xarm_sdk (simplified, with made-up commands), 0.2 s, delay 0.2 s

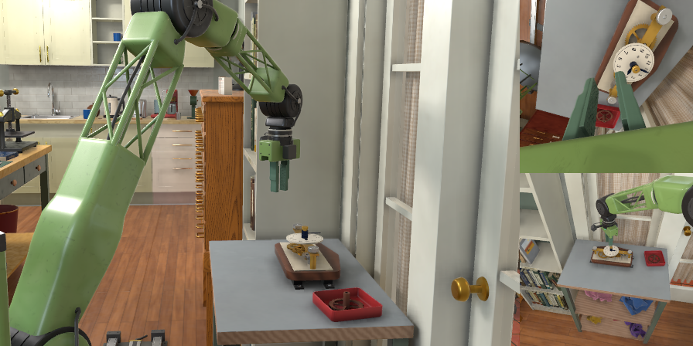R 809 139 217, 0 0 -100, 100 -3 0, 25. Base. Camera -353 -889 526, 72 68 -16, 69 -72 1
arm.set_servo_cartesian([808.7, 138.8, 217.4, -179.9, 0.1, 88.5])
arm.set_gripper_position(203)
base.move(0.0, 0.0, 0.0)

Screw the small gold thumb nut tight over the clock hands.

finish()
